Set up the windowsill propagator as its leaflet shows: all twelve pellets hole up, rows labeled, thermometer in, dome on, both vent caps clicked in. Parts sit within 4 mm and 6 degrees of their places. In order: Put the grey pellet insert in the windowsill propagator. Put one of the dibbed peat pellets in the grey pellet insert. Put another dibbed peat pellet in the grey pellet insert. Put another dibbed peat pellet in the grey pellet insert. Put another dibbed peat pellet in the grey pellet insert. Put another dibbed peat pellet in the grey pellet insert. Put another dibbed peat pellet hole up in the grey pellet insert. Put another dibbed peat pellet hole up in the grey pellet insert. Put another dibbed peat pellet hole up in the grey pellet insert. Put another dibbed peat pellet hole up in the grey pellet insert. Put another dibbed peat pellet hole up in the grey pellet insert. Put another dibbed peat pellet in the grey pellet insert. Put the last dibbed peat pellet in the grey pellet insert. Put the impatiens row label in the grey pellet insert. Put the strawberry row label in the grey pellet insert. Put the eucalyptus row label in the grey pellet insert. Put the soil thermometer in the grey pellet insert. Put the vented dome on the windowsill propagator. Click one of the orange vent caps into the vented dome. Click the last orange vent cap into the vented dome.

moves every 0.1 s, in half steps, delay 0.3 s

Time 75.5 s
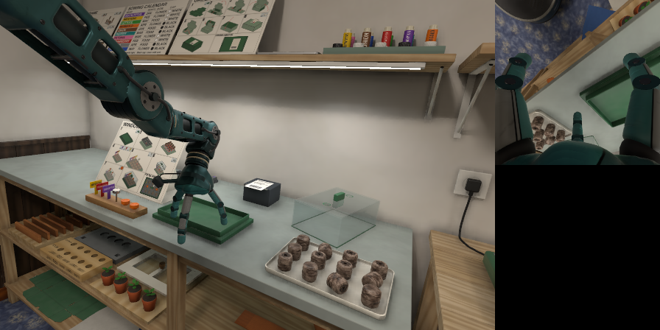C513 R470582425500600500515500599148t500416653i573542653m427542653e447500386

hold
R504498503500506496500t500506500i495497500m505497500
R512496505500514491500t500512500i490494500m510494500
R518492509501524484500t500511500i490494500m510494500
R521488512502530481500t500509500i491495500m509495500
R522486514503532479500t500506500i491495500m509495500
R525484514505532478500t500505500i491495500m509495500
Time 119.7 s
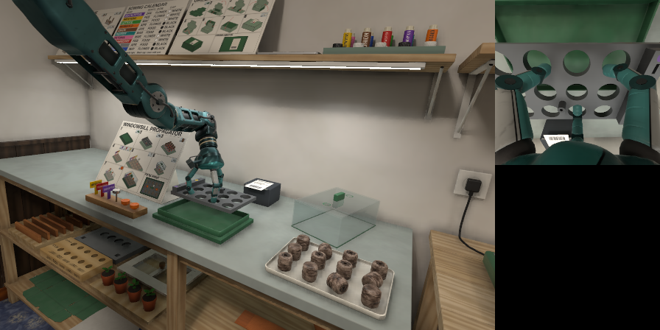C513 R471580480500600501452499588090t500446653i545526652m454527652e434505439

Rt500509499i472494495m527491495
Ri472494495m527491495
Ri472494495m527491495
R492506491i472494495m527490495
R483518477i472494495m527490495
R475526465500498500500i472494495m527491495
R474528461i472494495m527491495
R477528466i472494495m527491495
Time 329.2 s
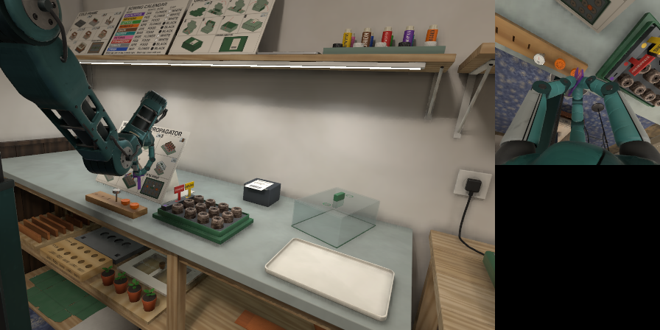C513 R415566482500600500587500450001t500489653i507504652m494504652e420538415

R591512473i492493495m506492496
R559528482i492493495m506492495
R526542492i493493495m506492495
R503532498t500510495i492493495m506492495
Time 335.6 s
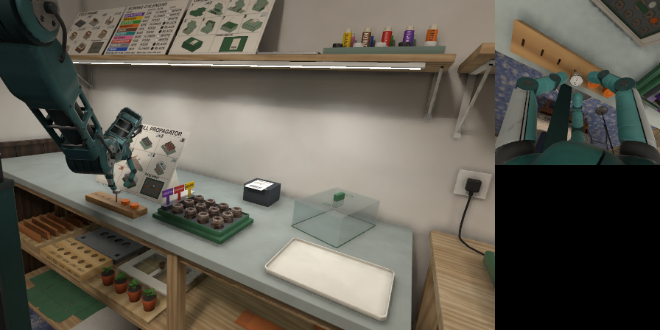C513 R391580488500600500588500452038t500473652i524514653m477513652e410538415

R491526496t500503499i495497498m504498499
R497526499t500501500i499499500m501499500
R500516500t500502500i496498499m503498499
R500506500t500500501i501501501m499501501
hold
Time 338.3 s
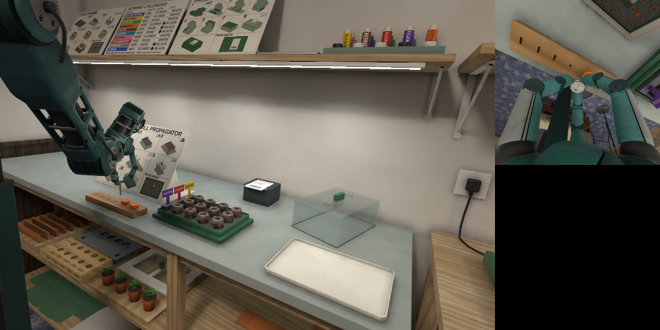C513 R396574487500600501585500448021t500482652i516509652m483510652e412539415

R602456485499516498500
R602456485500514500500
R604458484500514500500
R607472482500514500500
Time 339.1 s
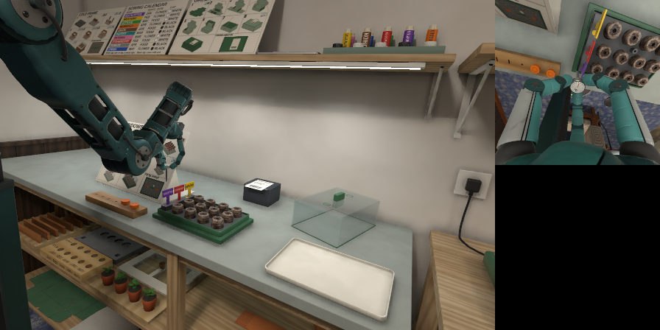C513 R439557480499600501569501428021t500482652i516509652m483510652e433536414

R591546485500472500500
R581540488500464500500
R566536490500464500500
R547534494502472499500
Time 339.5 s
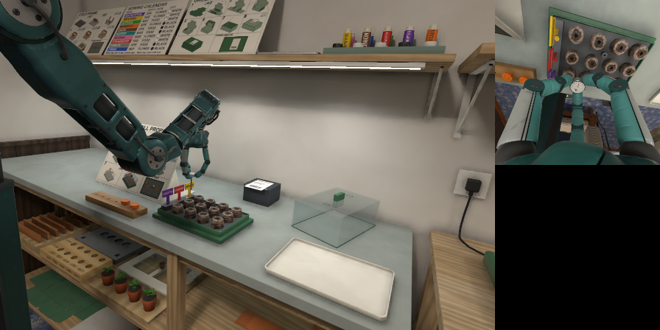C513 R460564476500600500569500427021t500482652i516509652m483510652e443534412

R529532495501480497500
R514520496
hold
R500500500500500500500
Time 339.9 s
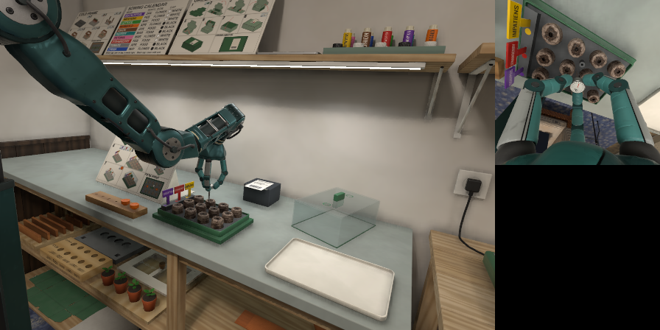C513 R474572474499600500584501446021t500482652i516509652m483510652e451528412

hold
hold
hold
hold
R500500507
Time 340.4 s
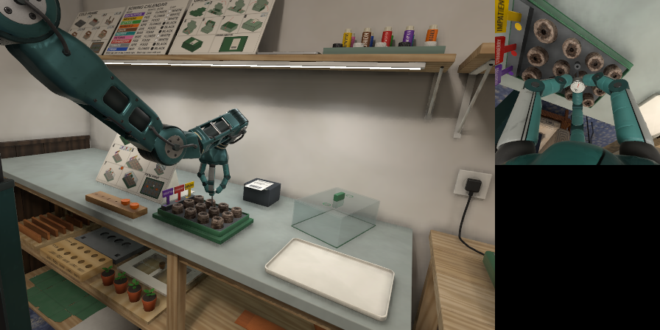C513 R476574474500600500586500449021t500482652i516509652m483510652e452528413

R498500513
R500502512
R500506504
R500508500
R499508498
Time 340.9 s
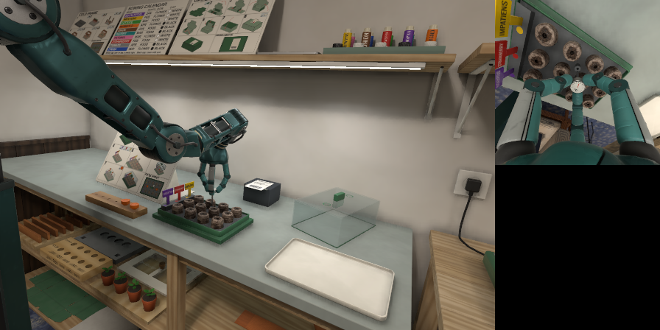C513 R476574476500600500586500449021t500482652i516509652m483510652e453527414

R499506498
R500506500
hold
hold
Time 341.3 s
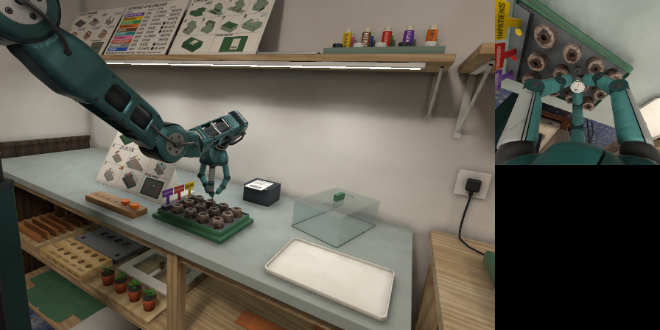C513 R476576476500600500586500449021t500482652i516509652m483510652e452526414

hold
R501510497
R501520497t500505498i492496496m507496497
R499518498t500502499i497498499m502498499
Rt500499500i501500500m499500500
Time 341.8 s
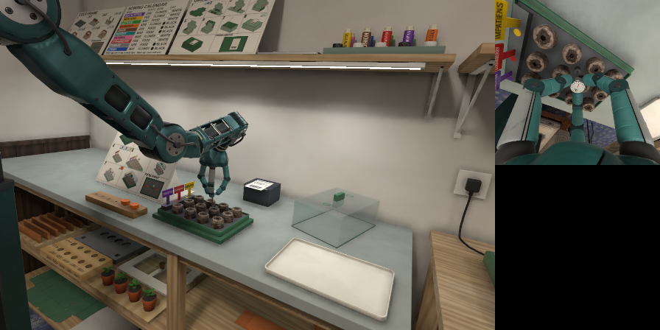C513 R476577476500600500586500449021t500482652i516509652m483510652e452526414

Rt500499500i501501500
R500500500t500498500i502501500m499501500
Rt500498500i502501500m498501500
Rt500495500i504502500m496502500
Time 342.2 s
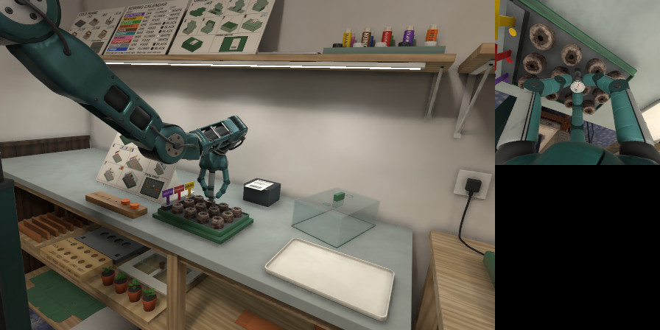C513 R476580476500600500586500449022t500481652i516509652m483510652e452527414

Ri504502500
Rt500496500
Ri502501500
hold
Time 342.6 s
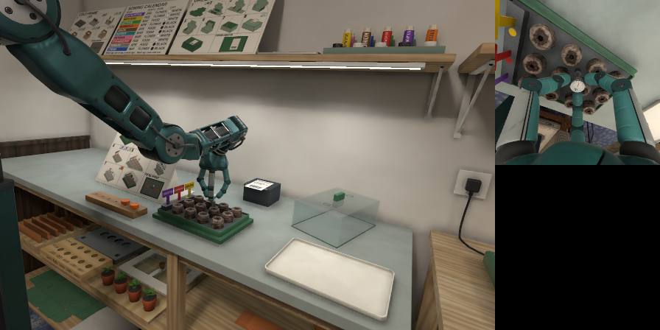C513 R476580476500600500586500449030t500477652i520511652m480512652e452527414

hold
R505476497500504500500t500497500i503502500m497502500
R514454492500510500500t500495500i505503500m495503500
R526450485500520500500
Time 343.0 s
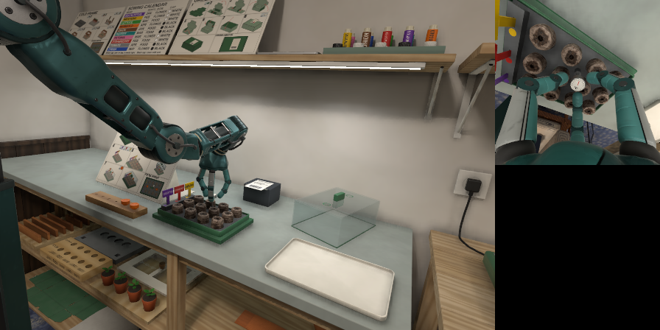C513 R476580476500600500586500449035t500474652i522513652m478513652e452527414

R534462478500528500500
R534474478500526500500
R527482482500520500500
R514490492
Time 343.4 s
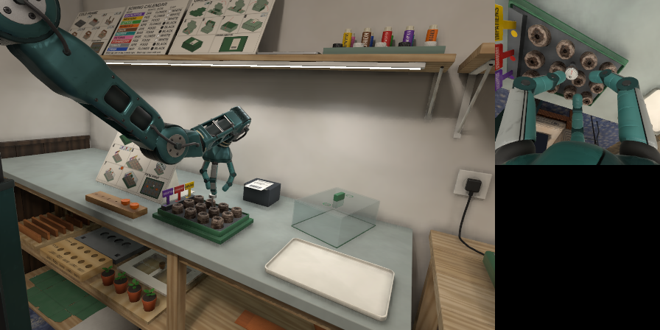C513 R480572474500600500581500441045t500469652i527515652m474515652e454527413

hold
hold
hold
B500500497
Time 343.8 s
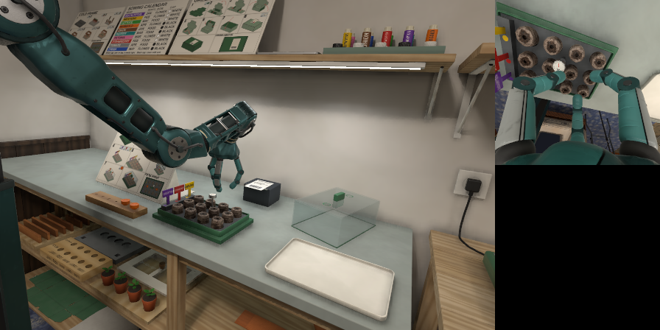C513 R484568471500600500573500432046t500469652i527516652m473516652e456528410

R500500500500502500500 B500500489
B500500477
R501500497 B500500464
R502500496 B500500453
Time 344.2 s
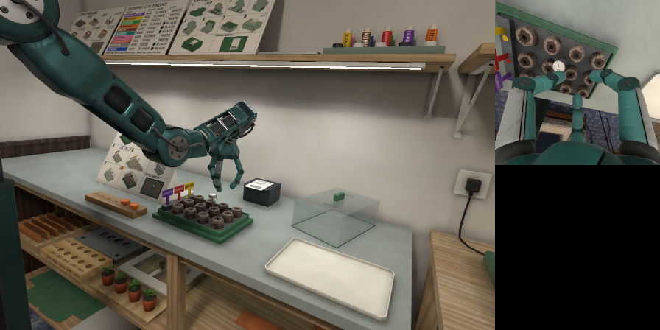C513 R484568471500600500573500432046t500469652i527516652m473516652e456527410

B500500443
B500500434
R502498499 B500500427
B500500422
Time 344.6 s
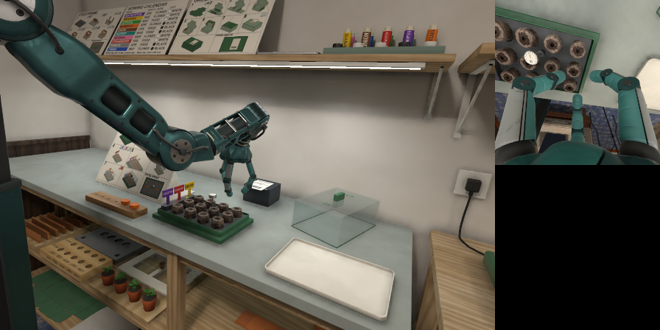C513 R494568462500600500566500425046t500469652i527516652m473516652e460528404

B500500419
B500500418
R498500499 B500500419
B500500422
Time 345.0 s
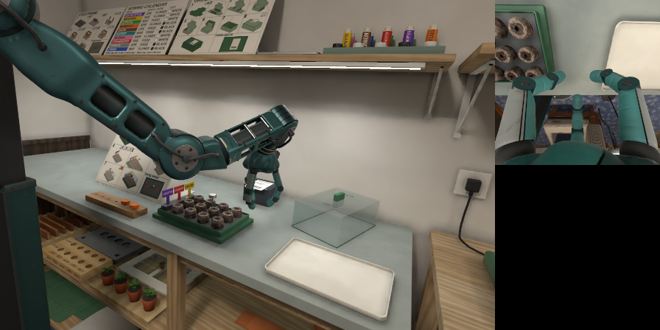C513 R514568436500600500547500412046t500469652i527516652m473516652e467528390

B500500426
B500500433
B500500441
B500500451
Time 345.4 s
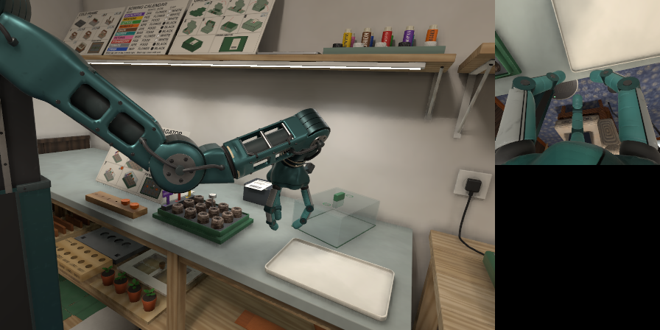C513 R528568406500600500525500403046t500469652i527516652m473516652e471528372

R499500502 B500500462
B500500473
B500500486
R501500504 B502500499
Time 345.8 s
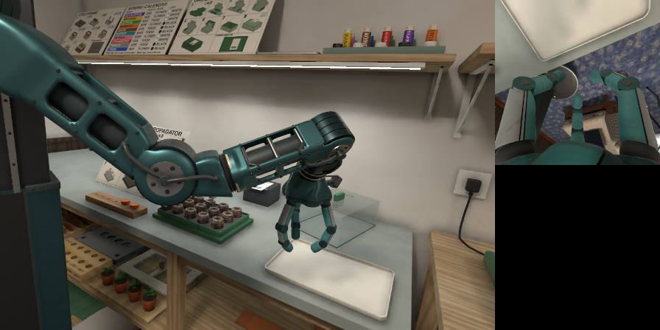C513 R533568384500600500509500400046t500469652i527516652m473516652e471528358

B506500510
B513500521
B520501531
B527501540
